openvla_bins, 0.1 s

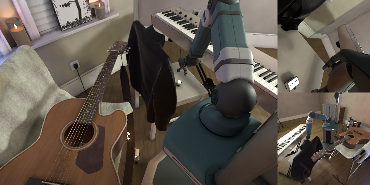R 299 -153 1180, 21 55 81, -24 -77 59, 38, tips 15 10 124, 15 83 125, 6 44 75. Camera 1340, 2 -69 -73

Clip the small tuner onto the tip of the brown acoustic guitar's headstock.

128 131 131 127 128 133 101 128 128 128 128 128 128 128 128 128
